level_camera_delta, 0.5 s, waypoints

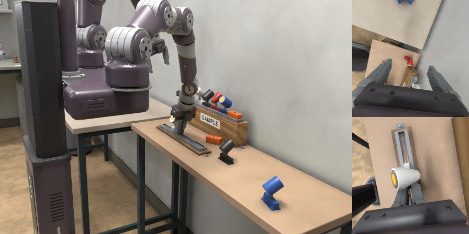R 27 468 1368, -16 94 31, 87 -1 49, 14. L -78 230 1614, 18 94 28, 73 -32 60, 94. Base. Camera 507, 1 29 96, 100 -3 0

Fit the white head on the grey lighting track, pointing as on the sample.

R456498580501500501486 L500501501500500500500 B500500500
